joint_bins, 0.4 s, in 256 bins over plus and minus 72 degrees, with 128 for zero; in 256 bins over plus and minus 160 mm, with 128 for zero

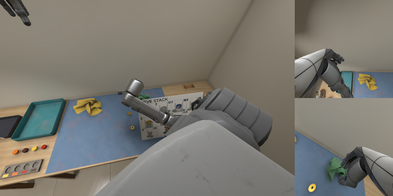R joints 6 20 -17 119 -11 -96 56, 539 -328 175, 3 1 -100, 80 -60 2, 34, tips 14 25 134, 25 76 135, 7 76 135, -11 76 131. L joints 107 29 -61 83 71 -98 74, 692 -61 670, 0 0 -100, -100 0 0, 104, tips 9 10 133, 25 -112 135, 6 -113 135, -11 -113 131. Torso joints 891. Base. Head -43 52. Camera 111 -54 783, 45 -43 -79, -69 -73 0

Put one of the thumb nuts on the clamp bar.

129 117 118 114 112 127 143 83 128 128 128 128 128 128 128 128 128 128 128 128 128 128 128 128 128 128 128 255 128 128 128 128 128 128 128 128 128 128 128 128 128 128 128 128 128 128
